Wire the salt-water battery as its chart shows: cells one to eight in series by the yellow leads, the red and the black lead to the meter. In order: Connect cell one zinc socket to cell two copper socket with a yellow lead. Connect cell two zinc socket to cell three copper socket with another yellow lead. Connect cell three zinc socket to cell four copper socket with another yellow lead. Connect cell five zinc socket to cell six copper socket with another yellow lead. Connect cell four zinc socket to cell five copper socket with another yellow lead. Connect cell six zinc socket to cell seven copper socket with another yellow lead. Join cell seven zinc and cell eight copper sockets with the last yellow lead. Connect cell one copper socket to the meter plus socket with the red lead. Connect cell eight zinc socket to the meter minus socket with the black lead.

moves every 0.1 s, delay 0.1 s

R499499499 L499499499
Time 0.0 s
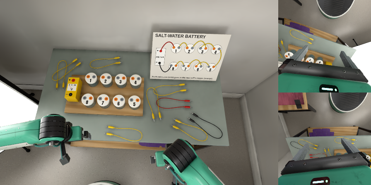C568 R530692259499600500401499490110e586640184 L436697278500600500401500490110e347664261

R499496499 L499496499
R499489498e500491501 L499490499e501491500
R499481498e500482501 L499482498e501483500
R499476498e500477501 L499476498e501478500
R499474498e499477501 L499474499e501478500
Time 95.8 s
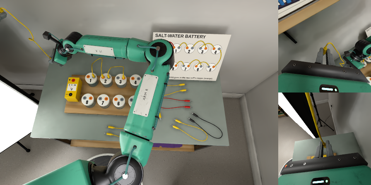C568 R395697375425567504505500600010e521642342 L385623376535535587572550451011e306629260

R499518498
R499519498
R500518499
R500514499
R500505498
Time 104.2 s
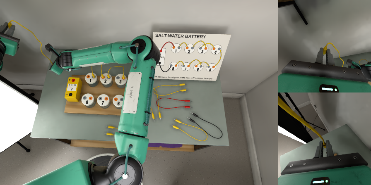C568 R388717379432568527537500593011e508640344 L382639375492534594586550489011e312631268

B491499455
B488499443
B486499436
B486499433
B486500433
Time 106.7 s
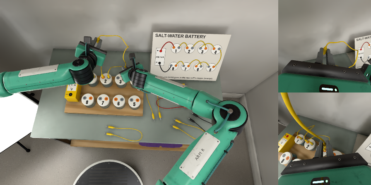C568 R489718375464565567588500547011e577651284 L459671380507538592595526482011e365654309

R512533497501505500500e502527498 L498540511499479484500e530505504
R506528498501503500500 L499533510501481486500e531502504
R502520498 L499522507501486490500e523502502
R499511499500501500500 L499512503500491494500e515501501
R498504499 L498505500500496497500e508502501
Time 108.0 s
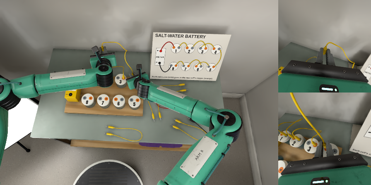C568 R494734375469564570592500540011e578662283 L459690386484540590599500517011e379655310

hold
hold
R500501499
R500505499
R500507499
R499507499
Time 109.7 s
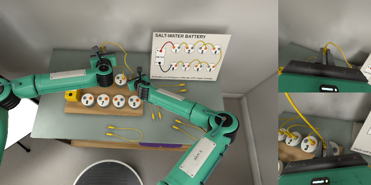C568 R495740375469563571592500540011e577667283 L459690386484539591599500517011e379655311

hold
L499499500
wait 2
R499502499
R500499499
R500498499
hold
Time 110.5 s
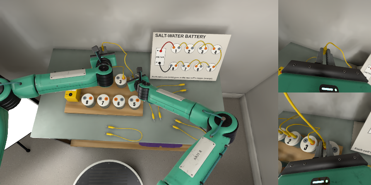C568 R495741375469564570592500540011e577667283 L459690387484540590599500517011e379655310

hold
hold
hold
R499497499500500500510
R499497499500500500508
R499498498
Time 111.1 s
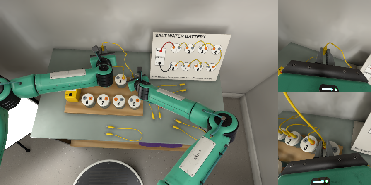C568 R495741375469564570592501540016e577667283 L459690387484540590599500517011e379655310

hold
hold
R500498497
R502495494500500499503e502494499
R507486489e507490494
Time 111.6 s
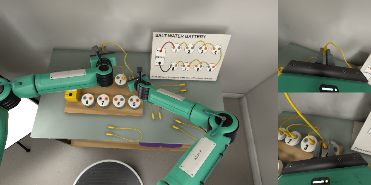C568 R495740374469564570592501540019e578667283 L459690387484540590599500517011e379655311

R513478485e514486487
R524474488500503500500e517482483 L500501498e502499499
R534473496500506500505e518482481 L502504498e507496501
R543479507500510500500e514488483 L508514496e515493500
R548488515500514500503e509495488 L515527494500499499500e527495500
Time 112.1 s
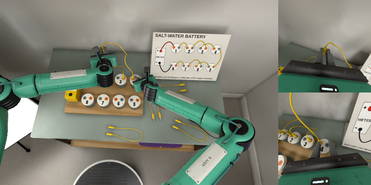C568 R508728370474564572594500534027e588658272 L460692386484539591598500517011e382653311

R545494518500514500500e506498492 L521537493e537496499
R537496515500512500500e502499497 L523542492500499500500e543499497
R522497509500508499500 L519542489500499500500e536512497
R509497503501504499500 L514540486e526523497
R501498500 L507537483
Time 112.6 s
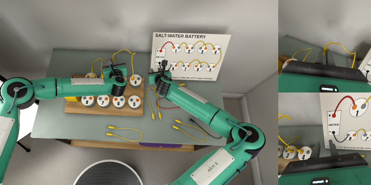C568 R528726378489564576599500514030e590657270 L471714382482539590598500520011e399655309

R499500499500500500500 L503534481500499500500
L500530483500499500500
L499526487
L498518492
L499510495
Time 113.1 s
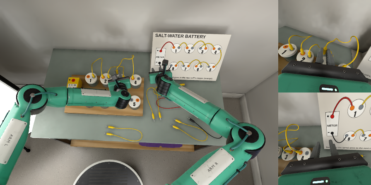C568 R528726378489564576599500514030e590657270 L472732374481539590598500520011e402666308

L499504497
hold
hold
hold
hold
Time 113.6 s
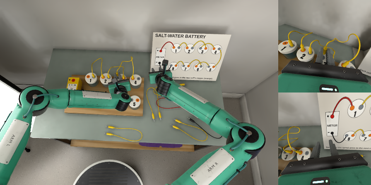C568 R528726378489564576599500514030e590657270 L472734374481539590598500520011e402667308

L499501499
L499504499
L499506499
L498506499
L498506499
L499506499
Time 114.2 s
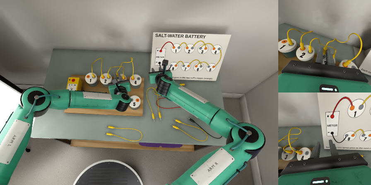C568 R528726378489564576599500514030e590657270 L472737374481539590598500520011e403669308

L500505499
L499504499
hold
hold
hold
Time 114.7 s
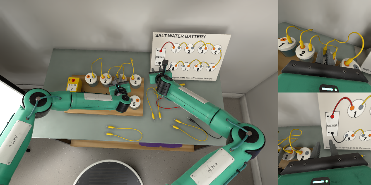C568 R528726378489564576599500514030e590657270 L472739373481539590598500520011e403670307

L499504499
L499508499
L499511500
L499511500
L499510500
hold
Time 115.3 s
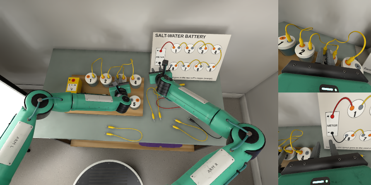C568 R528726377489564576599500514030e590657270 L472741373481538591598500520011e404673307

hold
hold
L499502500
L499498500
hold
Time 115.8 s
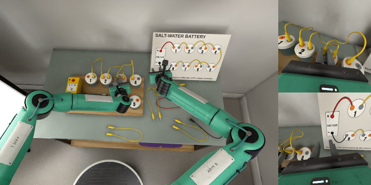C568 R528726378489564576599500514030e590657270 L472741374481539590598500520011e404672307

hold
hold
hold
L499497499500500500510
L499497499500500500508
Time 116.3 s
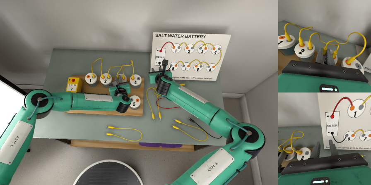C568 R528726378489564576599500514030e590657270 L472741374481540590598500520020e403672307

hold
hold
R499497499
R499492499 L500499497
R499485499 L500498494500500500504
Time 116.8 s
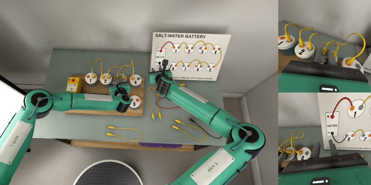C568 R528724378489564576599500514030e590657270 L472741373481540590598500520019e403672307

R499476498 L501493488e503494501
R500470498 L502486483501500500508
R499475498e501488498 L503477481
R499484499e499489501 L503472483
R498493500e497496504 L501475488
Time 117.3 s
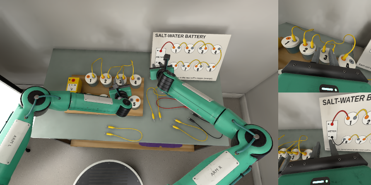C568 R528713377489564576599500514030e591652268 L474734366482539590598500520028e403667308

L500483493
L500491496
R500498499 L500496498500500499503
hold
L499499499500500500500
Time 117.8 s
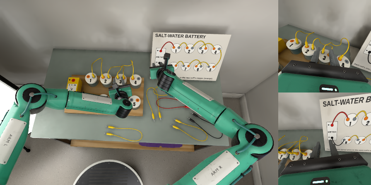C568 R528712378489564576599500514030e591651268 L474728363482539590598500520031e402662309

hold
hold
B498498495
B494492481
L500498498 B489484464
B484478451
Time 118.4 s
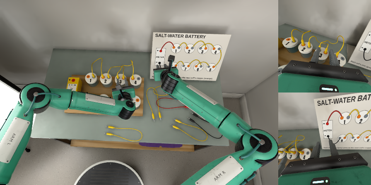C568 R537712373493564576600500510030e594651263 L483728361485540591599499516031e407662308

B480475443
B480476444
B484480452
B489486466
B495493484
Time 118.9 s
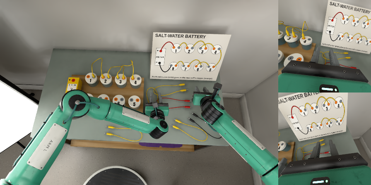C568 R585712339508564577599500490030e619651218 L529727338504539592600500496031e445662303

hold
hold
hold
hold
hold
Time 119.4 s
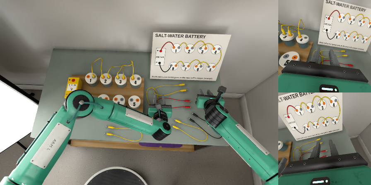C568 R585712339509564576599500489030e619651216 L530728338504539592600500495031e446662303

hold
hold
hold
hold
R495491496500495500508 L501500493495499500500
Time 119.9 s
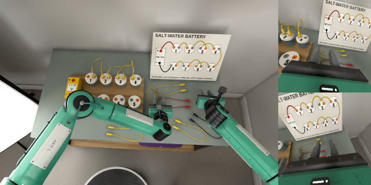C568 R585712339509564576599500489030e619651216 L530728338504539592600500495031e446662303

R491483493499489500523 L503502487488498500500
R488476489498483500500 L506504478479497500500
R485473487499481500500 L508506469471496500500
R488479491500486500500 L510507464467496500500
R494489496500493500500 L511508463465495500500
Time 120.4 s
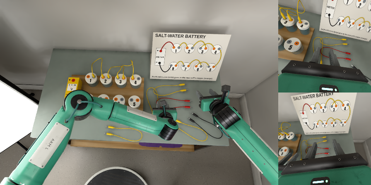C568 R580702334489565576599500514053e621645210 L533730327500570572600500501031e446663303

R497496499499497500500 L509509467464495499500
R499499499500499500503 L505508472464495497500
R498499499e499496502 L494506487464495497500
Re499495502 L484505502464496496500
L477505514464496495500
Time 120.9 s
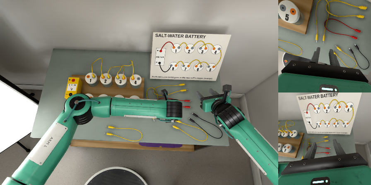C568 R580701334486565575598500518056e621644209 L536734314499599511599500510031e444673303

L474505519465496496500
L477509517470496496500
R500499499 L481514512476497496500
L488522504485498497500
L494528499494499499500
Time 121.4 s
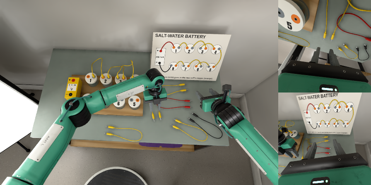C568 R580701334486565575598500518056e621643209 L524742323508589454599500517031e438685302

L498524497498500500500
L499515497
L499507498
hold
L498498499501500500500
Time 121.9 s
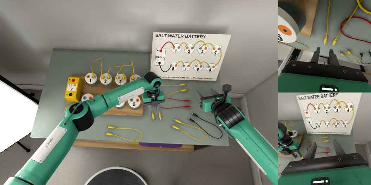C568 R580701334486565575598500518056e621643209 L524750322508588452599500517031e440689300

L498498499
hold
L499500499
L500506497
L500514496
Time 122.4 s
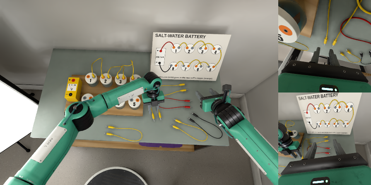C568 R580701334486565575598500518056e621643209 L524750322508588453599500517031e440689300

L499521495500501500500
L499524494
L500521495
L500516496
L498511497
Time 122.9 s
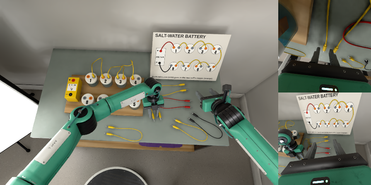C568 R580701334486565575598500518056e621643209 L525762320508588453599500516031e443693296

L498507498
L498503499
hold
hold
L499501499500500500489
